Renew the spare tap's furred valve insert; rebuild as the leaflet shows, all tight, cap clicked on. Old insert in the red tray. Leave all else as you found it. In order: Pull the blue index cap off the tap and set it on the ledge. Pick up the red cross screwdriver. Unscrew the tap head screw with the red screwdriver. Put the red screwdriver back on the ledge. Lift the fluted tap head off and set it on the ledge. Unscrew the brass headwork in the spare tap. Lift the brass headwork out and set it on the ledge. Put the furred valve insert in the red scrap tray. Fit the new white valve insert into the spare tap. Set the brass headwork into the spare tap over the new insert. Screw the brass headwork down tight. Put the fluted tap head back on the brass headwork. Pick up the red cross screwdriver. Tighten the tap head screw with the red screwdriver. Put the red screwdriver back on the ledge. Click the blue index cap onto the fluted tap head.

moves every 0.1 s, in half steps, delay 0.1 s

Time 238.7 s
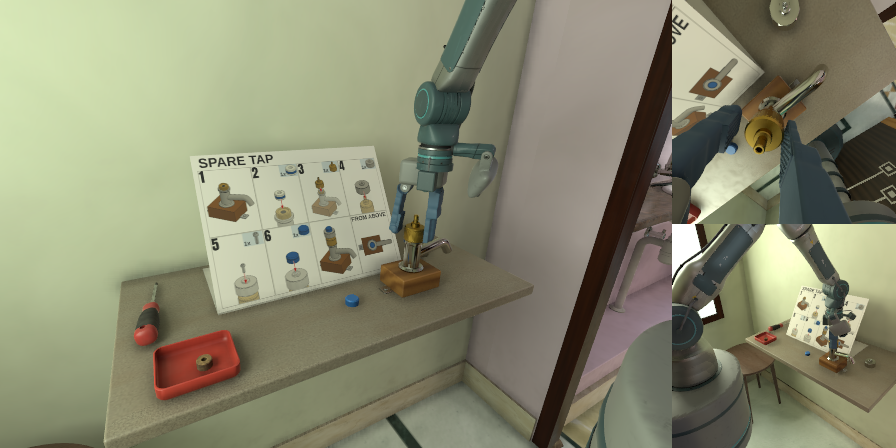C521 R546567406500600499589500454052e560431346

R499496498503494501460
R499498498500500500460
R499498498500500500490
R499498498500500500490
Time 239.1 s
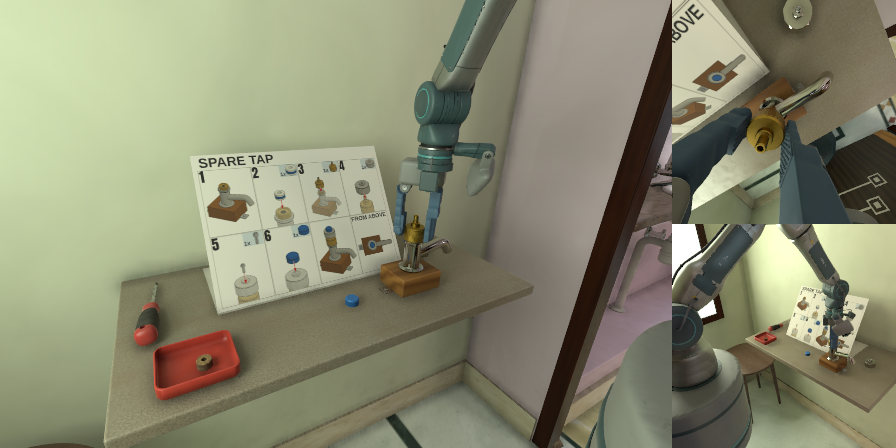C521 R545567406500600500592500461041e560431346

R501498497500502500490
R501498497500510500500
R498498494500524500500
R496498491500546500500
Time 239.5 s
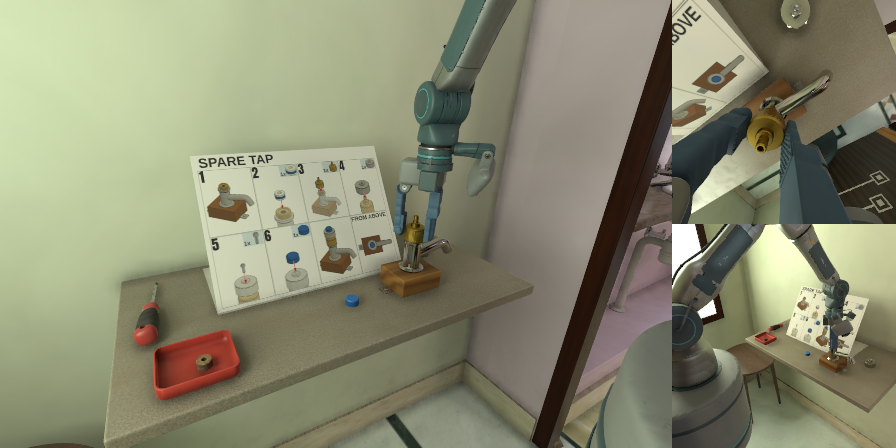C521 R545567406500600500590500457040e560431346

R494498489500568500500
R490498488500588500500
R487498488499600498500
R485498490498604499500
